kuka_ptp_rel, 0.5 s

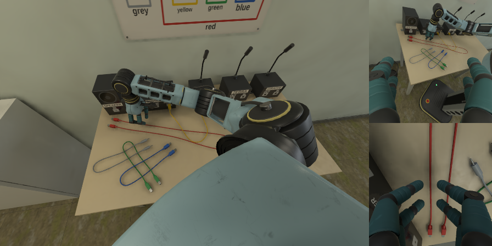R joints 47 27 -47 86 50 -103 -87, 516 -171 50, 0 0 -100, -59 81 0, 20, tips 19 -18 131, 19 18 131, -19 18 131, -19 -18 131. L joints 88 119 -71 126 -26 73 -132, 325 296 361, 31 -81 -49, -81 -49 31, 112, tips 19 66 131, 19 -66 131, -19 -66 131, -19 66 131. Torso joints 652. Base. Head -45 56. Camera 102 -49 580, 39 -40 -83, -71 -71 0

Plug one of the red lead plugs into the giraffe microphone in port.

R: PTP_REL {A1 -1.64, A2 -0.44, A3 -1.15, A4 -2.00, A5 -1.33, A6 3.27, A7 -0.74}
R: GRIP(4.3)
R: SET_thumb({thumb_x 0.0, thumb_y 9.3, thumb_z -2.1})
R: SET_index({index_x 0.0, index_y -13.5, index_z -3.8})
R: SET_middle({middle_x 0.0, middle_y -14.1, middle_z -4.0})
R: SET_ring({ring_x 0.0, ring_y 12.3, ring_z -4.3})
